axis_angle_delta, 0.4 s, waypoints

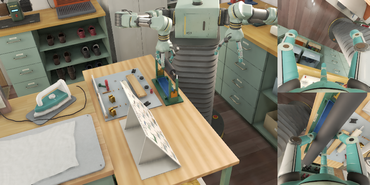R 445 -155 1103, -1 0 -100, 46 -89 0, 45, tips 0 -29 148, 27 16 147, -27 16 147. L 400 211 1154, 0 0 -100, 0 -100 0, 142, tips 0 82 147, 71 -41 147, -71 -41 147. Base. Camera 1751 65 1875, -77 -23 -59, -23 97 -9

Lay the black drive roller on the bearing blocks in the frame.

right position: -0.1 -0.1 -6.8; rotation: -0.33 -0.69 -0.64 0.8; gripper: 3.1; thumb: 0.0 1.8 -0.7; index: -0.7 -1.1 -0.4; middle: 0.7 -1.1 -0.4
left position: 0.0 0.0 0.0; rotation: 0.14 -0.99 -0.05 0.1
base: 0.0 0.0 0.0
